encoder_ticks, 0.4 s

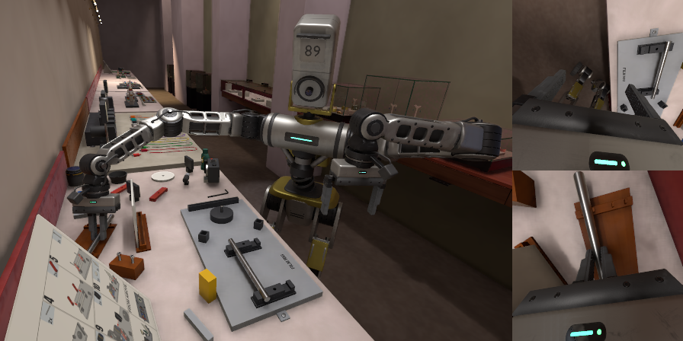R joints 97 52 -122 52 -60 61 -39, 569 -454 844, 22 13 -97, 52 -85 0, 14. L joints 120 51 -100 113 -68 95 -89, 381 199 1031, 0 0 -100, 50 -87 0, 110. Torso joints 355. Base. Camera 1008 204 1354, -86 -35 -38, -40 91 7
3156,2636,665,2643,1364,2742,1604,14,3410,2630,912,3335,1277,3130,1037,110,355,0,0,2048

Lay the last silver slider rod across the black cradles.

3165,2637,665,2647,1360,2749,1609,0,3410,2631,912,3335,1277,3130,1038,110,355,0,0,2048
